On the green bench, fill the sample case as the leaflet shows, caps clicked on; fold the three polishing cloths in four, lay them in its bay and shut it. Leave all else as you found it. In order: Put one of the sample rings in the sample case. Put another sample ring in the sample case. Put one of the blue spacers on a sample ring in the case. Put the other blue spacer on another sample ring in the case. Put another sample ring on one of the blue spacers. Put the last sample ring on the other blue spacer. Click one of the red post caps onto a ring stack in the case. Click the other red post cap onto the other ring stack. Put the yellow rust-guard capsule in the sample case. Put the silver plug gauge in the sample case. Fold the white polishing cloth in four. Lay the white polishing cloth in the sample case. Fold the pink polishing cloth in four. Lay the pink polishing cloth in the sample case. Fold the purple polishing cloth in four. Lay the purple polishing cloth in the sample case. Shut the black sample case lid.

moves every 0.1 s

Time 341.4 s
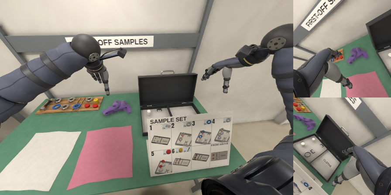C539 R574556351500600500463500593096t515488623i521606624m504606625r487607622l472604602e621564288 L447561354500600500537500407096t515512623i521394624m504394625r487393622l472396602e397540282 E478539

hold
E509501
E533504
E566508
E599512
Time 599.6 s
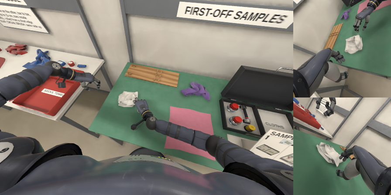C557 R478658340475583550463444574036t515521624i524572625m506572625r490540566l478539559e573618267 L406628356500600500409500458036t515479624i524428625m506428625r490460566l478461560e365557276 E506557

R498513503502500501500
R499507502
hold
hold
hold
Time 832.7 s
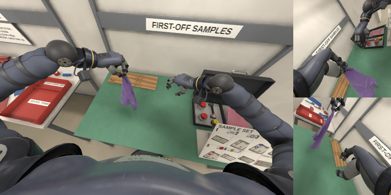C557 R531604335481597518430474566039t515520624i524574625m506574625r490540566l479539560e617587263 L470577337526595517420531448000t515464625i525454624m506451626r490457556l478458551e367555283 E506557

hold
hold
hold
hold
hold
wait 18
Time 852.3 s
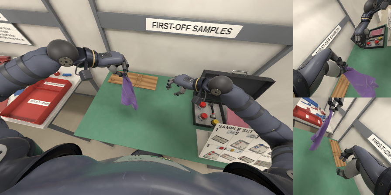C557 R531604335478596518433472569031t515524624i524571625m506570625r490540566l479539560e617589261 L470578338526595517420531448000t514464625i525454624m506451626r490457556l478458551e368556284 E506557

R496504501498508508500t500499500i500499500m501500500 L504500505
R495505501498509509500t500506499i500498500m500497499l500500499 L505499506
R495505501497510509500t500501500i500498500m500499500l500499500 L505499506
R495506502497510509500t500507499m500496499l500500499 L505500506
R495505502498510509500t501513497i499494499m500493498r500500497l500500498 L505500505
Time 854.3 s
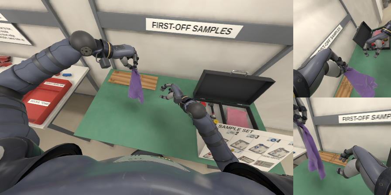C557 R518615338435569533520473594025t515527624i524567625m506567625r490540566l478539559e584621236 L481578351526595517420531448000t514464625i525454624m506451626r490457556l478458551e379560298 E506557

R494505500497510509500 L505499506
R495505500498510509500 L505499505
R495506501498509509500 L505500506
R494506501497509509500e476505489 L505500506
R494506501497510509500e481503492 L505500505
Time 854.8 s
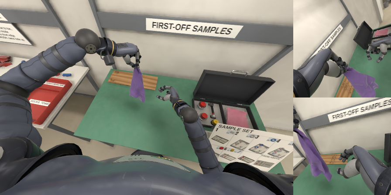C557 R515618339431559542540483590025t515527624i524567625m506567625r490540566l478539559e569625228 L483577354526595517420531448000t514464625i525454624m506451626r490457556l478458551e382561301 E506557

R494506501498510509500e484502492 L505500506
R494505500498510509500e483502492 L505500506
R494505500497509509500e483501493 L505500505
R494505500497508508500e487501496 L504500505
R495504501498507507500e491500498 L503499504
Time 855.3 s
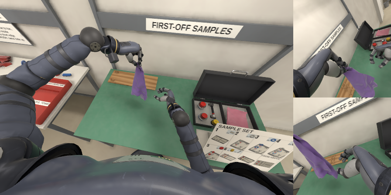C557 R512620340430551551556495583025t515527624i524567625m506567625r490540566l478539559e560626225 L486578357526595517420531448000t515464625i525454624m506451626r490457556l478458551e384562304 E506557

R497503501499506505500e495500498 L503499503
R498502500499504503500 L502500502
L501500501
hold
R500500500500500500500
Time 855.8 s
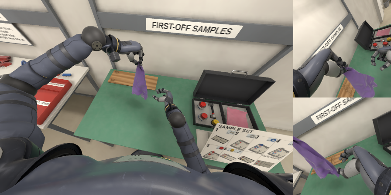C557 R511621340431547555562500578025t515527624i524567625m506567625r490540566l478539559e558626224 L487578358526595517420531448000t515464625i525454624m506451625r490457556l478458551e385562305 E506557

hold
hold
hold
hold
hold
hold
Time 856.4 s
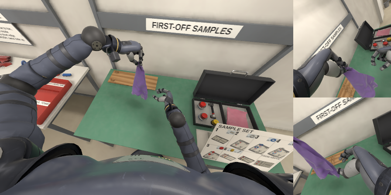C557 R511621340431547555562500578025t515527624i524567625m506567625r490540566l478539559e558626224 L487578358526595517420531448000t515464625i525454624m506451625r490457556l478458551e385562305 E506557

hold
hold
hold
hold
hold
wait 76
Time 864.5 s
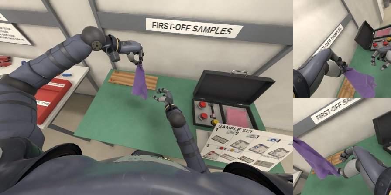C557 R511621340431547555562500578025t515527624i524567625m506567625r490540566l478539559e558626224 L487578358526595517420531448000t515464625i525454624m506451625r490457556l478458551e385562305 E506557

R498500501t500502500i500498500m500498500e505500504
R495501502500499500500t500504500m500499500e507501507
R493502503t501509498i499496499m500497499r500500498l501500499e506501509
R490503504500498500500t500502500i500498500m500499500r500501500l501500500e506501510
R489504505500498500500t500498500i500499500r500500501e508500513
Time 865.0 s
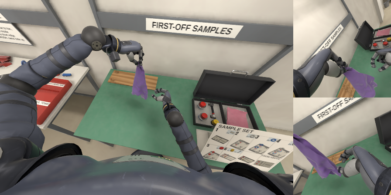C557 R507622341430547554561500579016t516533623i523564625m506565624r490540565l479539559e560626228 L487577358526595517420531448000t515464625i525454624m506451625r490457556l478458551e385562305 E506557

R488504506500498500500i500501500r500500501l500500501e510500516
R488505507500498500500i500501500e512499517
R488505507500497500500e512499518
R489505506e511498518
R489506506500498500500e509498517
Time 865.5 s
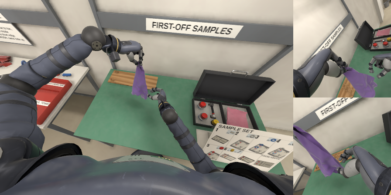C557 R501625345428547551558500581021t515529624i524565625m506565625r490540566l479539560e566626237 L487577358526595517420531448000t515464625i525454624m506451625r490457556l478458551e385562305 E506557

R489506507e507498517
R490506507e504498516
R491506506e499499511
R492505505e495500507
R494504504
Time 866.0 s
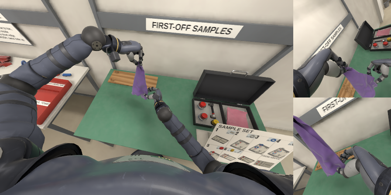C557 R495628348428547550557500582021t515529624i524565625m506565625r490540566l479539560e567625244 L487577358526595517420531448000t515464625i525454624m506451625r490457556l478458551e385562305 E506557

R496502503
R498501501
hold
hold
hold
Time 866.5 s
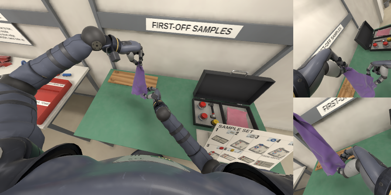C557 R494629349428547550557500582021t515529624i524565625m506565625r490540566l479539560e566625244 L487577358526595517420531448000t515464625i525454624m506451625r490457556l478458551e385562305 E506557

hold
hold
hold
hold
hold
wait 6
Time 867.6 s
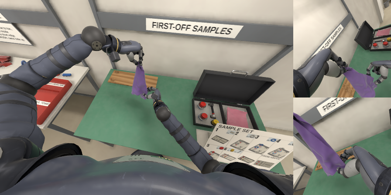C557 R494629349427547550557500582021t515529624i524565625m506565625r490540566l479539560e566625244 L487577358526595517420531448000t515464625i525454624m506451625r490457556l478458551e385562305 E506557

hold
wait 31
Rt500504500i500495500m500496500
hold
Rt500504500i500495500m500495500
Rt500504500i500495500m500495500
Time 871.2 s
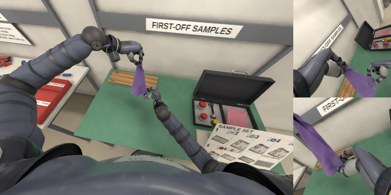C557 R494629349427547550557500582012t515533624i524560625m506560625r490540566l479539560e566625244 L487577358526595517420531448000t515464625i525454624m506452625r490457556l478458551e385562305 E506557

Ri500495500m500495500
Rt500503500i500495500m500495500
Rt500503500i500495500m500495500
Rt500504500i500495500m500495500
Ri500494500m500495500
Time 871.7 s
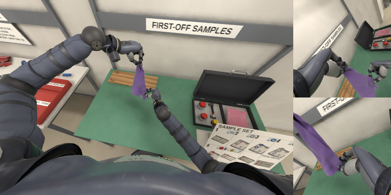C557 R494629349427547550557500582000t515538624i524552626m507553625r490540566l479539560e566625244 L487577358526595517420531448000t515464625i525454624m506452625r490457556l478458551e385562305 E506557

Rt500504500i500494499m500495500
Rt500505500m500495500
Rm500495500
Rt500507498i498496499m499495498
Rt501519493i496490496m498490494r500500498l500500498
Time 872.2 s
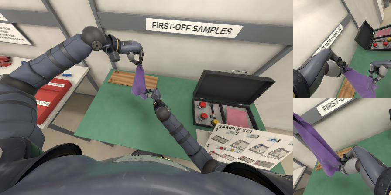C557 R494629349427547550557500582000t515537625i525550626m507550627r490540566l479539560e566625244 L487577358526595517420531448000t515464625i525454624m506452625r490457556l478458551e385562305 E506557

Rt503530487i494485493m498485491r500500497l501500497
Rt503533485i494484492m498485491
Rr500500497l501501497
Rt503530486i492485493r500500497
Rl501500498
